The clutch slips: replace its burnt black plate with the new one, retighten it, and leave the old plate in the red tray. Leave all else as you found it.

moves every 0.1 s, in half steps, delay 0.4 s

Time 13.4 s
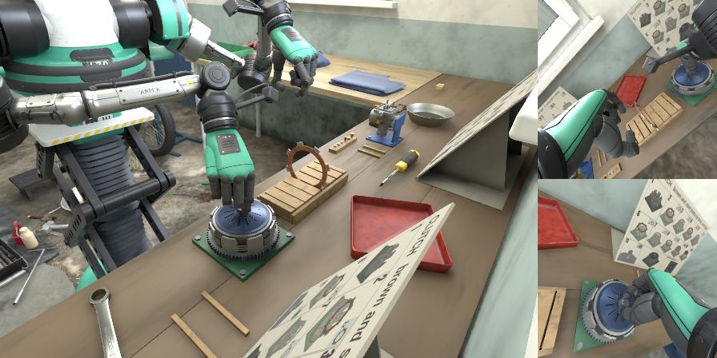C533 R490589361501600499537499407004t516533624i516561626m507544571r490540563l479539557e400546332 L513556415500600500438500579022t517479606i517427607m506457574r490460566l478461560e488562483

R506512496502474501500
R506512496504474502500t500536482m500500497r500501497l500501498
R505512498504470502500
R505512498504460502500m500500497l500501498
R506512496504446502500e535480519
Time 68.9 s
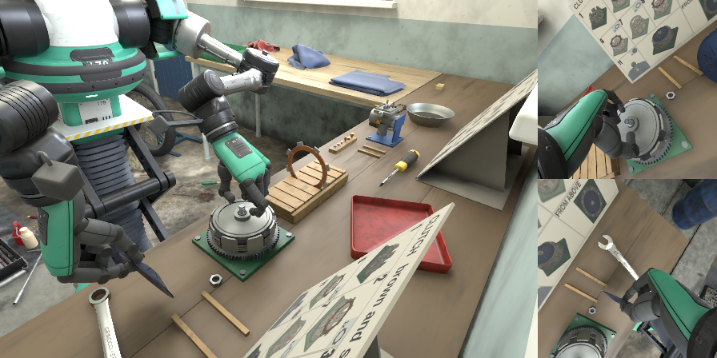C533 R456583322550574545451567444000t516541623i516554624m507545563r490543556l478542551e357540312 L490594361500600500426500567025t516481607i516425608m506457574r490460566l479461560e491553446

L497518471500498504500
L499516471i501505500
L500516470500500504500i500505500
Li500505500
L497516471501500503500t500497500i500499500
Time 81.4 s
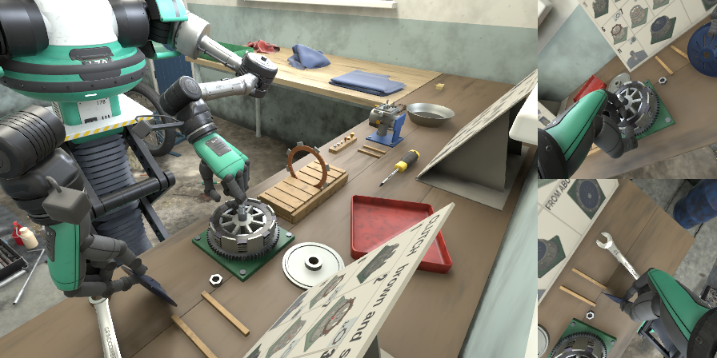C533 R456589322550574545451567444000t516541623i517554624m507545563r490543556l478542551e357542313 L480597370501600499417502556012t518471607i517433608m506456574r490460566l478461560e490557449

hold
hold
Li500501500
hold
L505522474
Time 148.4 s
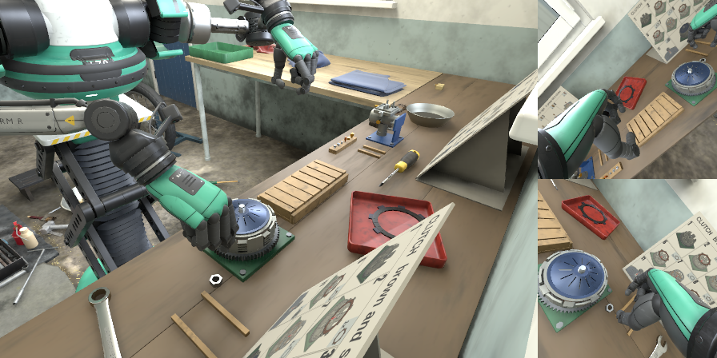C533 R480588337501600499596499473019t515523624i515571625m506543574r491540566l479539560e369540314 L514556416499600500438500578026t516482606i516425607m506457574r490459566l478461559e491531500

R510510498
hold
R507510499
hold
hold
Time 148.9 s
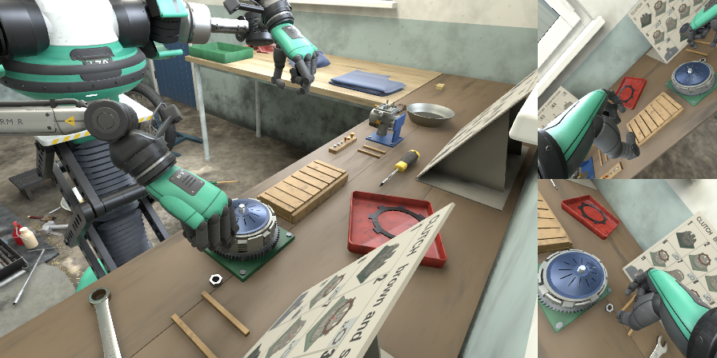C533 R480588337501600499596499473019t515523624i515571625m506543574r491540566l479539560e369540314 L514556416499600500438500578026t516482606i516425607m506457574r490459566l478461559e491531500

R506526496
R507544494
R507550494
R507542499
R506530501
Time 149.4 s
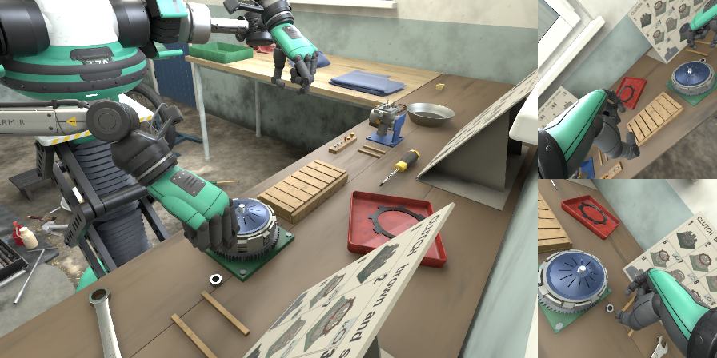C533 R480590337501600499596499473019t515523624i515571625m506543574r491540566l479539560e369541314 L514556416499600500438500578026t516482606i516425607m506457574r490459566l478461559e491531500

hold
R505510498
hold
R505512498t500502500i500498500
R505528498t500505499i500496499
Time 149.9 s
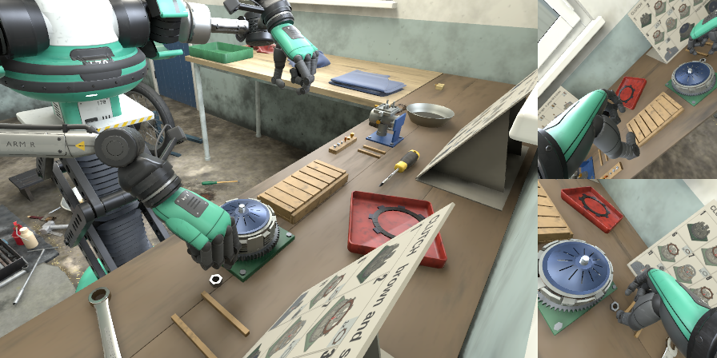C533 R480597336501600499596499473019t515523624i515571625m506543574r491540566l479539560e370544315 L514556416499600500438500578026t516482606i516425607m506457574r490459566l478461559e491531500

R504546500t500502500i500499500
R504548500t500505499i500495499l500500499
R503544499t500511498i501489498m500500497r500500497l500500498
R505536498t500501500i500499500m500500501r499500500l500501500
R504530500m500500501l500500501
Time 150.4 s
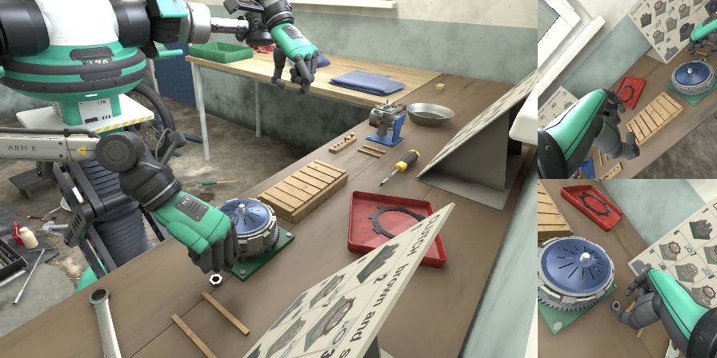C533 R480600336501600499596499473015t515526624i515569625m506543574r491540566l479539560e370544315 L514556416499600500438500578026t516482606i516425607m506457574r490459566l478461559e491531500

R504522500t499499502i499501502r500500502l500500501e547490512
Rt500502501i500498501
R505510498t500504500i500496500
R505510498503496503500t500506500i500494500
R505510498503494503500
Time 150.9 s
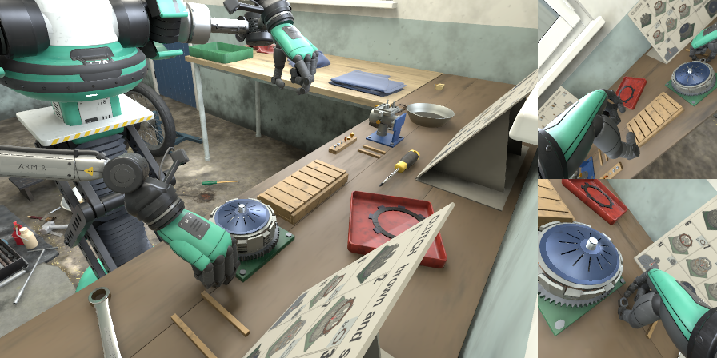C533 R480607336501600499596499473011t515529624i516566625m506543574r490540565l479539560e370548317 L514556416499600500438500578026t516482606i516425607m506457574r490459566l478461559e491531500

Rt500504499i500496499
R505512498501496503500t501512496i502489496m500500498r500500498l500501498
R505512498501494503500t502519492i503481492m500500497r500500497l501500497
Rt502521492i503480492l501500497
Rt502522492i504479492m500500497r500500497l501501497
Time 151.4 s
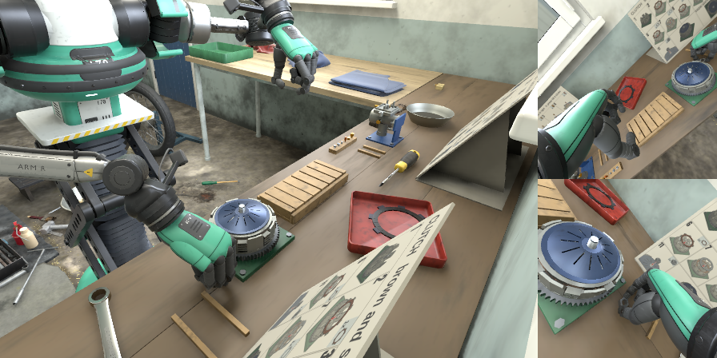C533 R480607336501600499597499475006t515532625i515563626m506543574r490540566l479539560e370547316 L514556416499600500438500578026t516482606i516425607m506457574r490459566l478461559e491530500

Rm500500497r500500497l501500498
Rm500500497l500500498
Rm500500497r500500497l500500498
hold
R504510500t504522492m500500497r500501497l500501498
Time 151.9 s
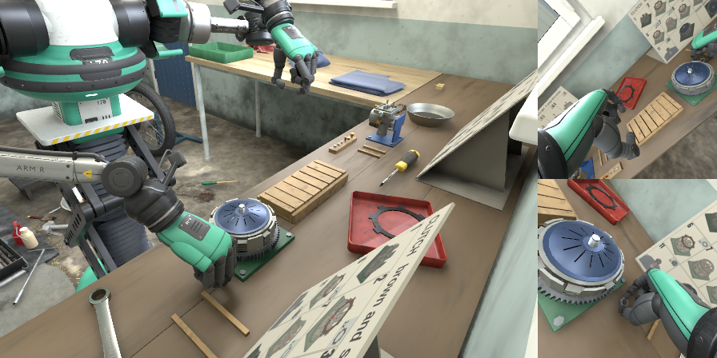C533 R480607336501600499597499477004t515533624i516561625m506544571r490540562l479540556e370547316 L514556416499600500438500578026t516482606i516425607m506457574r490459566l478461559e491530500

hold
R504510500t505522492m500500497l500501498
Rm500500497r499501498
hold
hold
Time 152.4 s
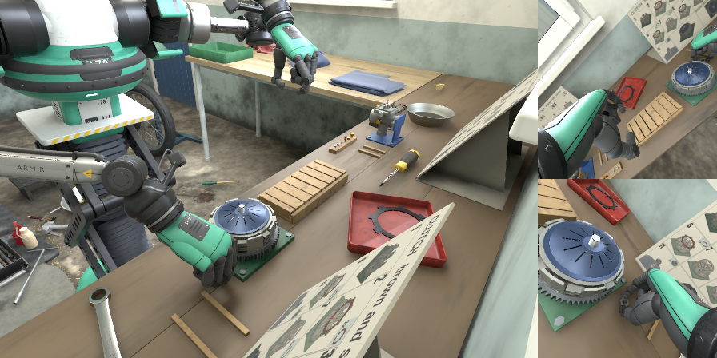C533 R480607336501600499597499477004t514533624i517561625m506544566r491541558l479540553e370547316 L514556416499600500438500578026t516482606i516425607m506457574r490459566l478461559e491530500

R505496498503500503500m500501499r500502499l500501499
R505478498503498503500
R505454498503484503500
R506438501503468503500
R508430501502454505500
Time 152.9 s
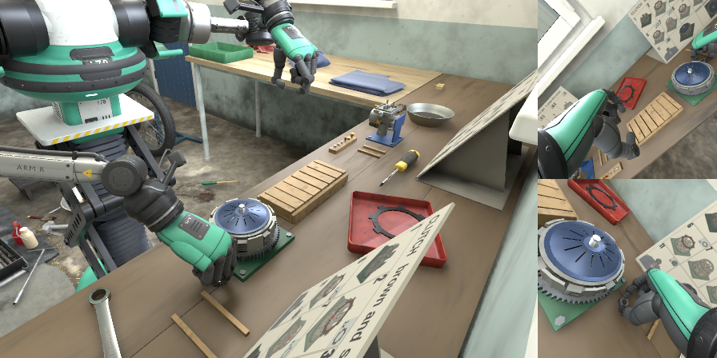C533 R480606336501600499597499476004t515533624i517561625m506544563r490542556l478541551e370547316 L514556416499600500438500578026t516482606i516425607m506457574r490459566l478461559e491530500

R511426505500444504500
R515438520498434504500
R523460538497424503500t505522492
R531482550497420501500
R536498559499420502500
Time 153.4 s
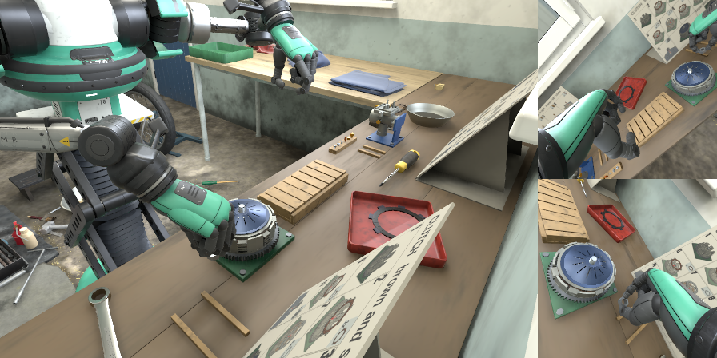C533 R480588337501600499600499504005t515533624i517561625m506545562r490543556l478542550e369540314 L514556416499600500438500578026t516482606i516425607m506457574r490459566l478461559e491530500

R535504561499426502500e613478546
R533504555500432500500e609474551
R525504543500446500500
R519508532500460500500
R514516517500474500500
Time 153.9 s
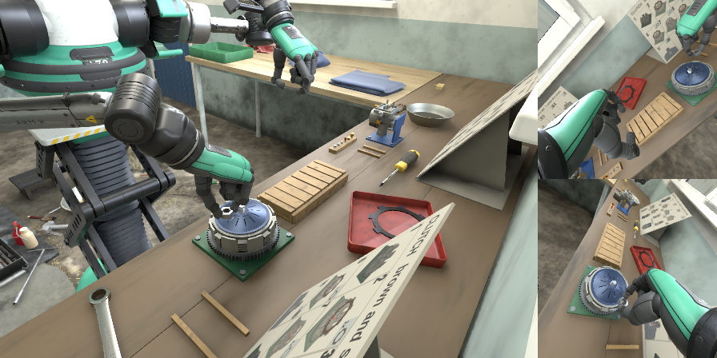C533 R487581353500600500577500564005t517533624i517561625m506545562r490543556l478542550e383541319 L514556416499600500438500578026t516482606i516425607m506457574r490459566l478461559e491530501

R510524507500486500500
hold
R509510495
hold
hold
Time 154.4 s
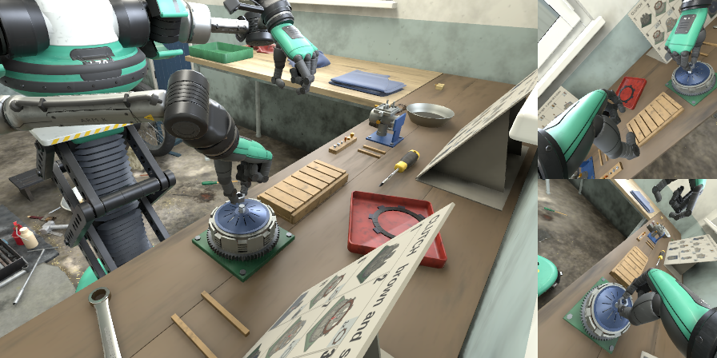C533 R489583362500600499552500585005t517533624i517561625m506545562r490543556l478542550e393542325 L514556416499600500438500578026t516482606i516425607m506457574r490459566l478461559e491531500

hold
hold
R508504491
hold
hold
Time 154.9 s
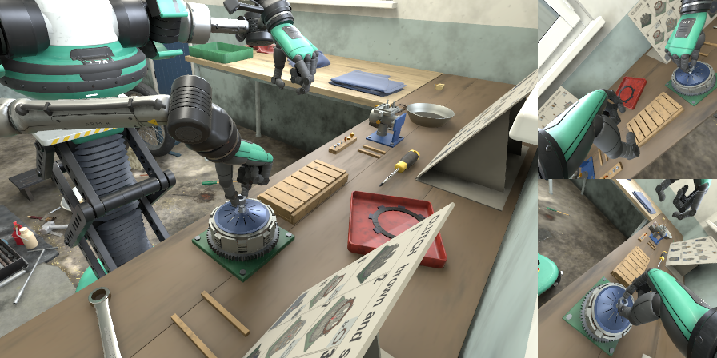C533 R490584362501600499552500585005t517533624i517561625m506545562r490543556l478542550e393542325 L514556416499600500438500578026t516482606i516425607m506457574r490459566l478461559e491531500

hold
R509508493
R510512491
R510516491
R510516491
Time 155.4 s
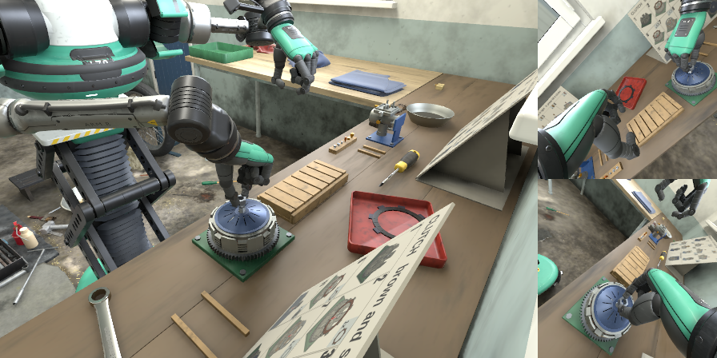C533 R490584361501600499553500585005t517533624i517561625m506545562r490543556l478542550e393542325 L514556416499600500438500578026t516482606i516425607m506457574r490459566l478461559e491531500

R509516493
R509514495
R509512495
hold
hold
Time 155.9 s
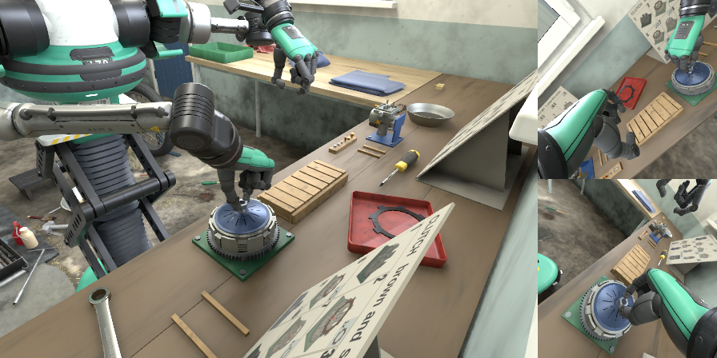C533 R490586361501600500553500585005t517533624i517561626m506545562r490543556l478542550e394543326 L514556416499600500438500578026t516482606i516425607m506457574r490459566l478461559e491531500

R510508491499532502500
R511508489497566501500
R507508490498580499500e494460484
R506510492499582497500t500522492e508452492
R505510493501584498500e525452502
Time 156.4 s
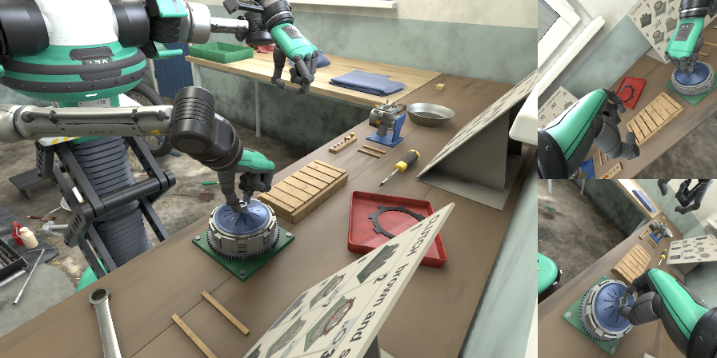C533 R491587361500600499555500583005t518533624i517561625m506545562r490543556l478542550e394544326 L514556416499600500438500578026t516482606i516425607m506457574r490459566l478461559e491531500

R502508494503584499500e543456512
R503508493500584500500
R503508493500586500500
R503508493500586500500
R503508493500586500500
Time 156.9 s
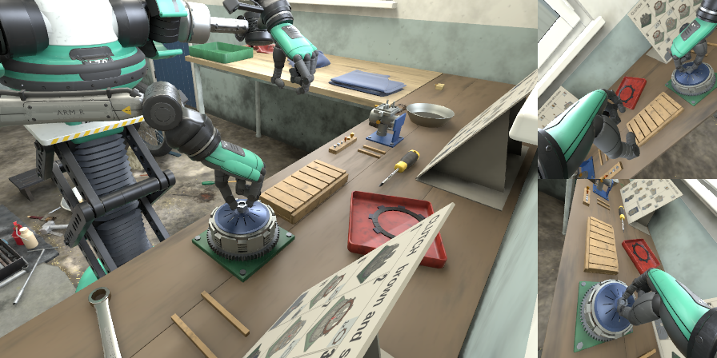C533 R490587361500600500598500521005t518533624i517561625m506545562r490543556l478542550e383539319 L513556416499600500438500578026t516482606i516425607m506457574r490459566l478461559e491530501

R505508493499586502500e622486576
R505508493501586503500e627486589
R504508495501586503500e627490600
R504508495499580502500t501517494i501485494 L450518424505524504500
R502508494499548502500t500506499i500495499
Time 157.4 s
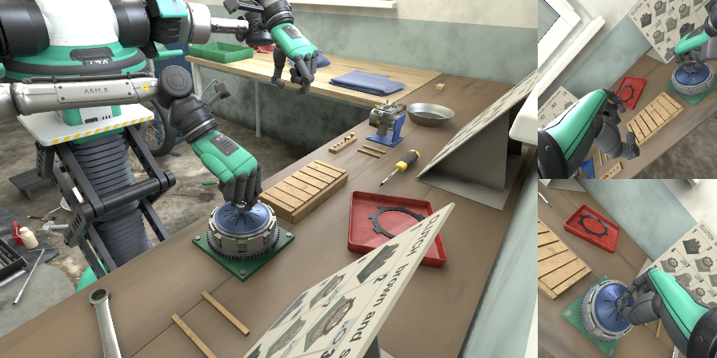C533 R490587361501600500583499445005t517533624i517561625m506545562r490543556l478542550e387539320 L514555416499600500438500578026t516482606i516425607m506457574r490459566l478461559e491531500

R503508493501516503500t501499500i500501500
R503508493501500503500t501498500
R503508493501490503500t501499500i500502500
R505510493501456503500t500498500i500502500
R509510495502420501500t500495500i500506500m500500502r500499501l500499501e515476506
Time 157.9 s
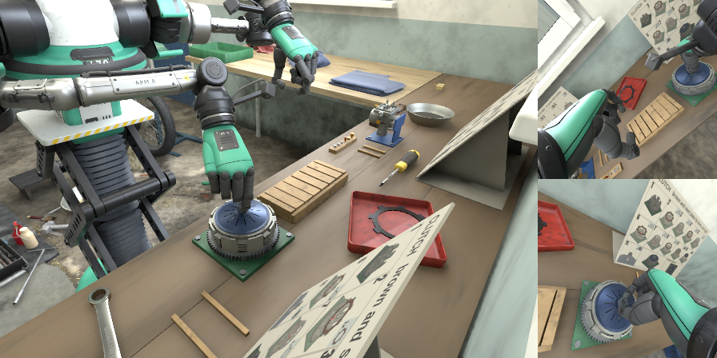C533 R490587361501600499536499407007t516531625i517561626m506545562r490543556l478542550e400540330 L514556416500600500438500579026t516482606i516425607m506457574r490459566l478461559e491531500

R507508494504402502500t499495500i499506500m500499506r500499502l501497503e503474497
R505508493504396502500i499504500m500498507r500498506l500499504e503476497
R505508493504396502500t498499500i498502500m500499507r500499504l501498504e510480502
R506508496504398502500i499500500m500500506r500497504l500499505e522482509
R508508497504402502500r500498504e539480517
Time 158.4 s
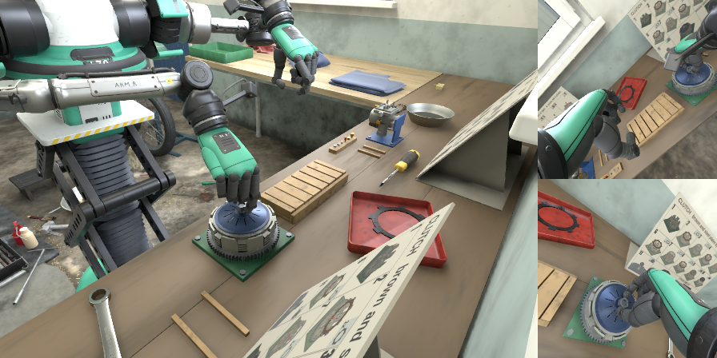C533 R490587361500600499577499436015t517526625i517567626m506544565r490542557l478541551e391538323 L514556416500600500438500579026t516482606i516425607m506457574r490459566l478461559e491531500

R508510497501404503500l500500503e556480526
R509508495499406502500m500500501e566488533
R509504495502408501500m500500501r500501501l501500502e577494539
R509506495502408501500r500501501e588498549
R509506495502404501500r500501501e600490560
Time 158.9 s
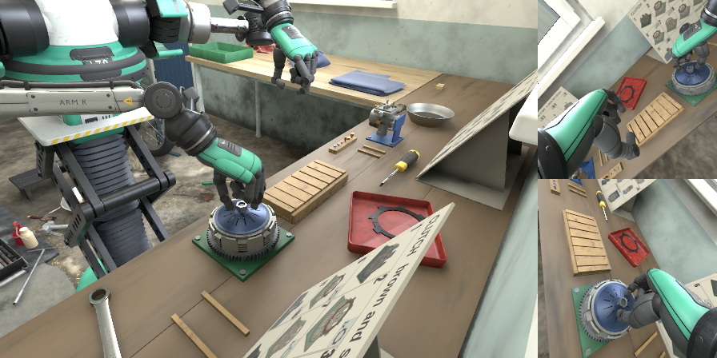C533 R490588360500600498598501521016t515525625i515569626m506543573r490539564l478539558e382537318 L514556416500600500438500579026t516482606i516425607m506457574r490459566l478461559e491531501

R505502498502412501500r500501501
R505502498500446500500
hold
hold
hold
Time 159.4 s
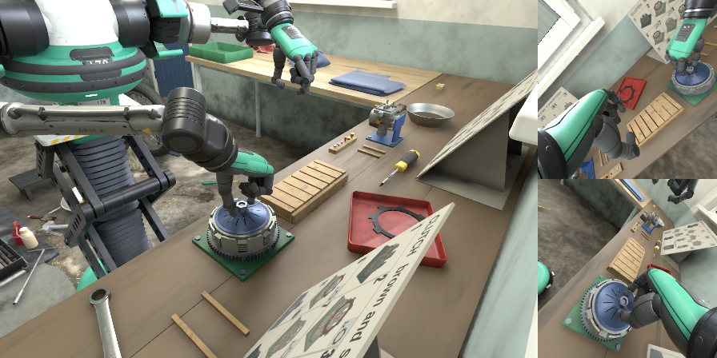C533 R490588361500600500552500586016t515525625i515569626m507543574r490540565l479539560e394542326 L514556416500600500438500579026t516482606i516425607m506457574r490459566l478461559e491531500

R485508489t500503499i500498499
R474512485t500508498i500494498m500500499r500500499l500500499
R510510472t500502500i500498500m500500501r500500501l500500499
R555506469t500504499i500496499m499500500r499500500
R564504488t501509498i501488498m500500498r500500498l500501498
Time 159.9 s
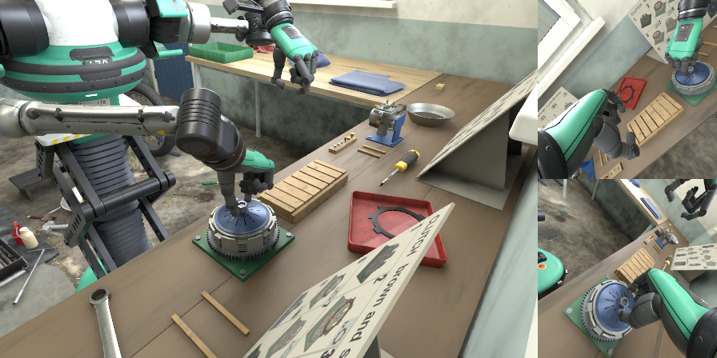C533 R490587361501600499544500590016t515525625i515569626m507543574r490540566l479539560e396542327 L514556416500600500438500579026t516482606i516425607m506457574r490459566l478461559e491531500

R541506520t502516495i502478494m500500497r500500497l501500497
R492504534i502485496m500500497r500500497l501500497e513478506 L450518424
R453504528t499490502i498508502m500500502r500500502l500500502e483480480
R449506498t503483505m500500502r500500502l500500502
R468508469t510482505i498513503
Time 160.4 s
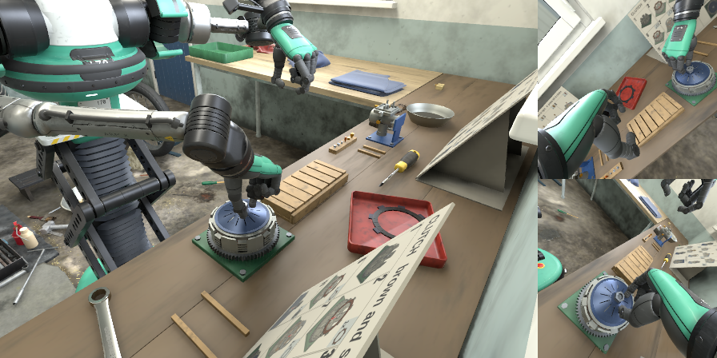C533 R494588359500600500545500589003t516534623i516561624m506543573r490540565l479539558e400542330 L514556416500600500438500579026t516482606i516425607m506457574r490459566l478461559e491531501

R513514454t512487504i499505501m500500501r500500501l500500501
R561508459t505498500
R568506488t502503500
R542506518i500493499
R492504534t499503500i500497500
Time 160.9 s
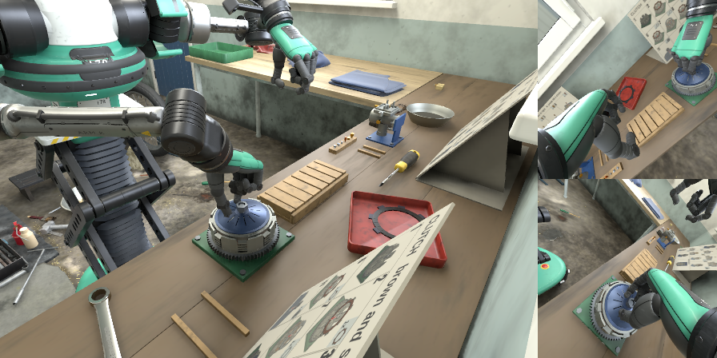C533 R486588359500600500545500590017t513524625i516568626m506543573r490540565l479539559e393542325 L513555416500600500438500579026t516482606i516425607m506457574r490459566l478461559e491530501

R453502528i500499500e481482479
R451504497e486478481
R477506466t504505499
R527506453
R563506460t501501500
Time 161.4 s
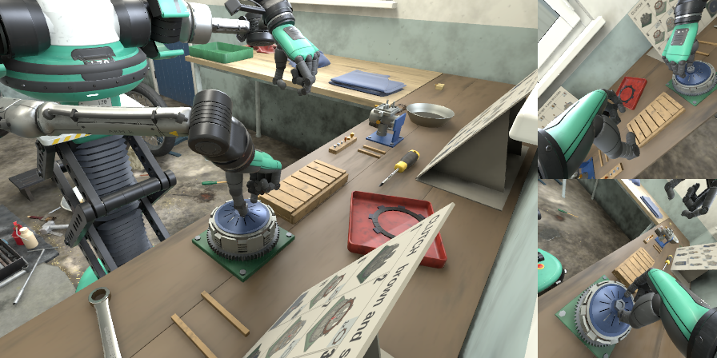C533 R491588363501600499545501589016t511524625i515566626m506543574r490540566l479539559e399542329 L514556416500600500438500579026t516482606i516425607m506457574r490459566l478461559e491530501

R566504489
R540506519t500499500i500494499
R492504534
R453504528i500499500e483482480
R453504497e486478483
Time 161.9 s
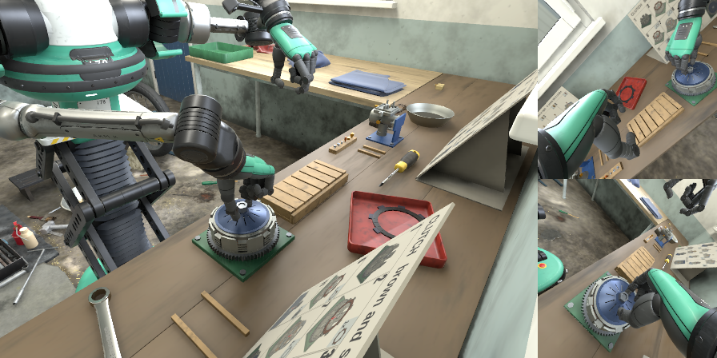C533 R493588359500600500545500589013t515528624i515568626m506543574r490540566l479539559e400541330 L514556416500600500438500579026t516482606i516425607m506457574r490459566l478461559e491531501

R477506466t504505500e513476501
R527506453t501502500
R564508458
R566504489
R540506519
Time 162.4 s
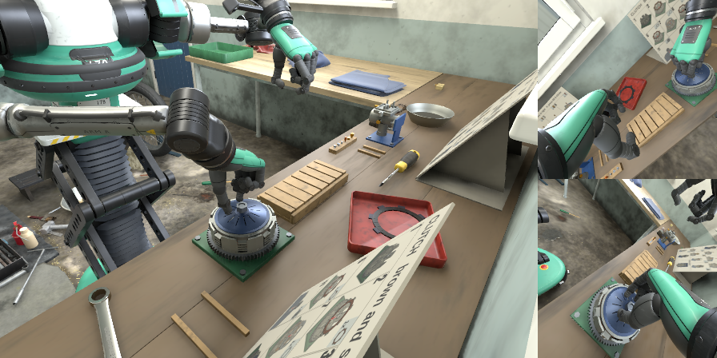C533 R485588361501600499545500589013t515527624i515566626m506543574r490540566l479539559e391542324 L513555416500600500438500579026t516482606i516425607m506457574r490459566l478461559e491530501

R492504534
R455504529e483482480
R453504497t502501500
R477506466t504504500
R525506452
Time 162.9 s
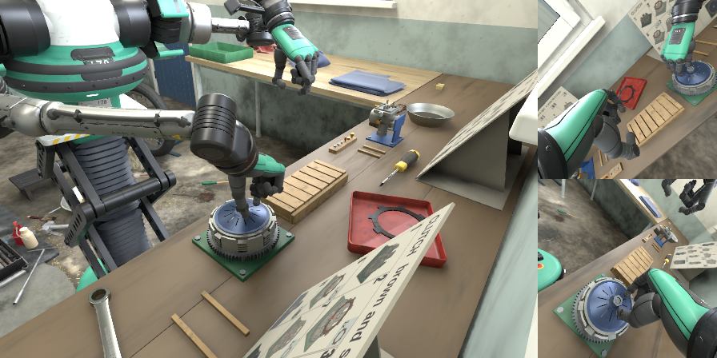C533 R494589362500600500544500590012t515528624i515566626m506543574r490540566l479539559e401541331 L514556416500600500438500579026t516482606i516425607m506457574r490459566l478461559e491531501

R563506460
R566504489
R540506519
R492504534e515476506
R454504526
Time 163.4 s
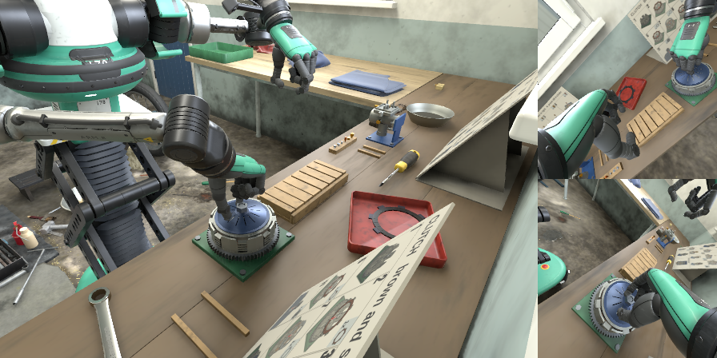C533 R488589359500600500544499590015t515527625i516571626m506543574r490540566l479539559e393542325 L513555416500600500438500579026t516482606i516425607m506457574r490459566l478461559e491531501

R451506497
R477506468t504504499
R527504453
R564506458t500500499
R566506489
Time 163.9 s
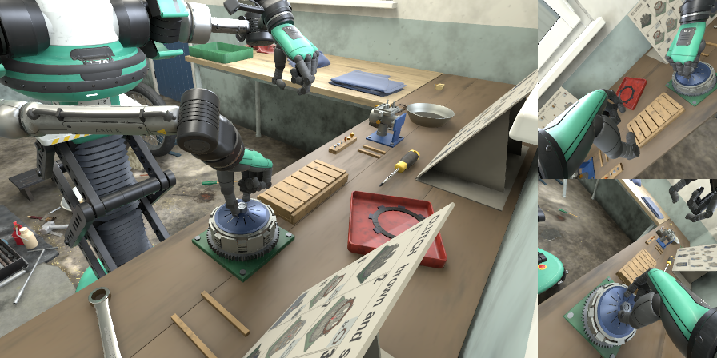C533 R486589363501600499544501590014t515526625i515566626m506543574r490540566l479539559e392542324 L513555416500600500438500579026t516482606i516425607m506457574r490459566l478461559e491530501

R540506519t499500500
R492504534e514474504
R454502526
R451506497
R477508468t505504500
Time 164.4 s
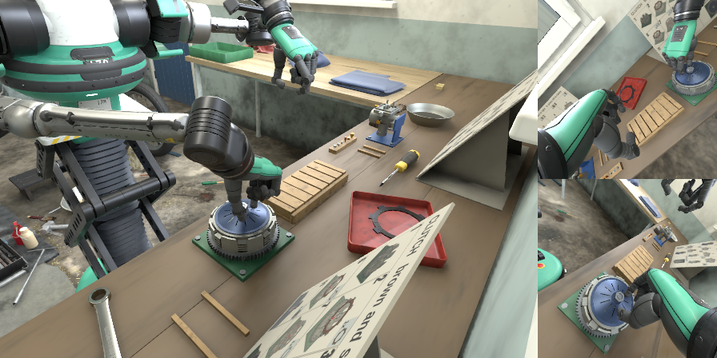C533 R494589361500600500545500589013t515527624i515567626m506543574r490540566l479539559e401542331 L514556416500600500438500579026t516482606i516425607m506457574r490459566l478461559e491530501

R527506453t502501500
R564506458
R566504489
R540506519t499500500
R492504534
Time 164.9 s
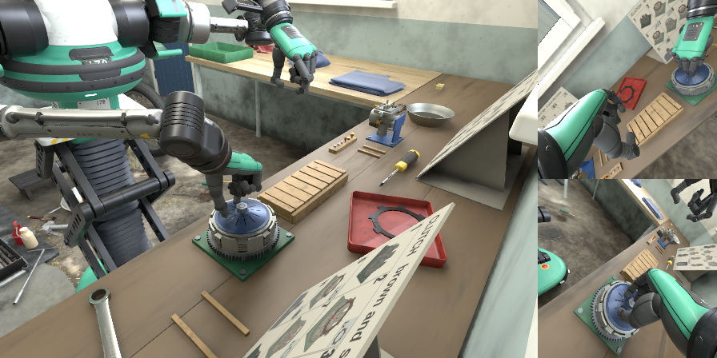C533 R485589360501600499545500589012t515527624i515566626m506543574r490540566l479539559e391542324 L513555416500600500438500579026t516482606i516425607m506457574r490459566l478461559e491530501

R455504529t500498500i500501500e485480480
R461506505
R492506483t505503500
R520506474t501501500
R531506478
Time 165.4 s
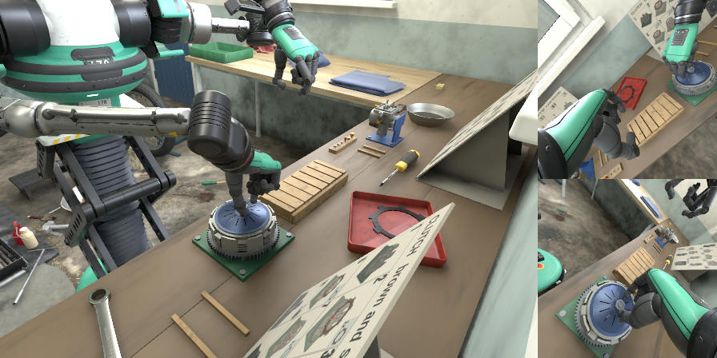C533 R491589363501600499545501589016t511524625i515566626m506543574r490540566l479539559e399542329 L514556416500600500438500579026t516482606i516425607m506457574r490459566l478461559e491531501

R523504486
hold
hold
hold
R489508491t500501500i500498500
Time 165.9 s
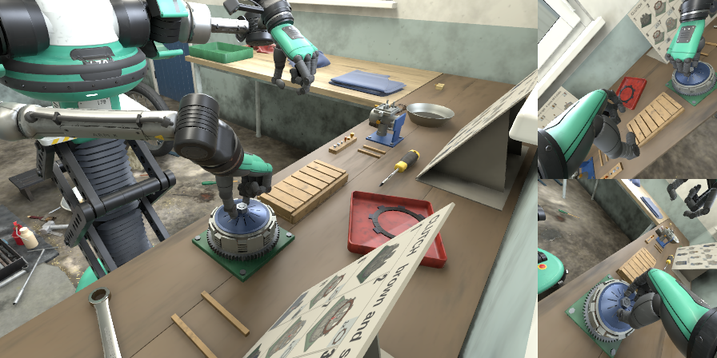C533 R490589361500600500545500589015t515526625i515567626m506543574r490540566l479539559e395542326 L514556416500600500438500579026t516482606i516425607m506457574r490459566l478461559e491530501

R478508486i500499500
R512508472
R554506466i500498499
R563508490t499501500i499496499
R541508522i499493498
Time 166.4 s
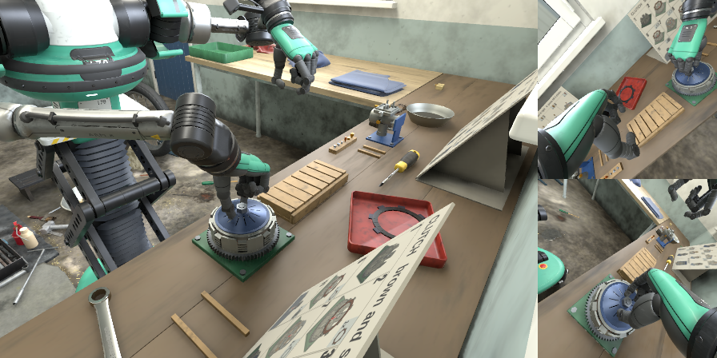C533 R487589361501600499545500589015t516526624i515568626m506543574r490540566l479539559e394542326 L514556416500600500438500579026t516482606i516425607m506457574r490459566l478461559e491530501

R494504534e513476506
R453502528i500499500e483478478
R451506497t502502500i500501501
R477508468t506505499
R527506453t502502500
